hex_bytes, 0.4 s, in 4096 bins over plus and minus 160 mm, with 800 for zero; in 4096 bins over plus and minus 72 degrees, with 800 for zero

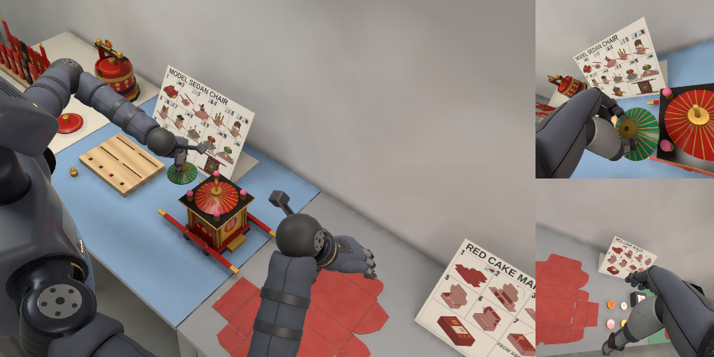R 169 804 510, 0 100 0, 89 0 45, 96, tips 15 -12 123, 21 106 124, 4 106 125, -13 107 122, -28 104 102. L -198 1078 1046, 0 100 1, -12 1 -99, 15, tips 16 -25 124, 15 -65 125, 6 -45 63, -10 -42 56, -22 -42 51. Camera 1353, 4 73 68, 100 -6 0

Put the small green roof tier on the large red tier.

800800800800800800000800800800800800800800800800800800800800800800BF08776897FA7FB857FF3800800800800800800800800800800800800800800800
